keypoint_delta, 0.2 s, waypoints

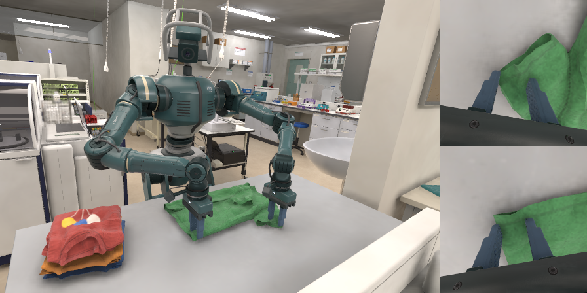R -44 471 670, 2 100 1, -56 0 83, 33. L 228 472 764, 1 100 -1, -55 1 83, 38. Base. Camera 1292, 2 27 96, 100 -6 0

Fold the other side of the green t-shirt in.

R500500500 L500500500 B500500500
